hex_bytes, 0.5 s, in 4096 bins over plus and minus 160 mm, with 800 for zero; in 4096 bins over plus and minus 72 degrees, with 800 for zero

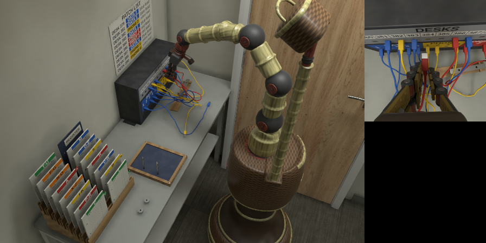R -69 1263 1636, -29 95 13, 42 1 91, 13. Camera 2308, 0 71 71, 100 0 0

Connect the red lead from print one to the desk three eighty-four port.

8D4874A3D7F580880FFFF
